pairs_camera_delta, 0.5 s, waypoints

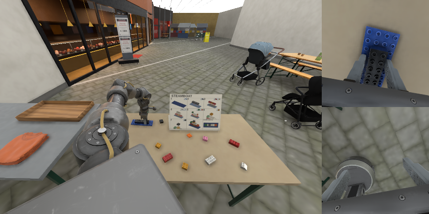R 584 536 169, 0 81 59, 55 49 -67, 110. L -135 127 963, 0 81 59, -8 59 -80, 40. Base. Head 56 36. Camera 694, 0 -81 -59

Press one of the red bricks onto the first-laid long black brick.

R: position x=+1 y=+1 z=-1 | L: position x=+4 y=-17 z=-24 rotation rx=+0.0 ry=+0.0 rz=+0.1 grip=+9 | base forward=+0 left=+0 turn_left=+0.0
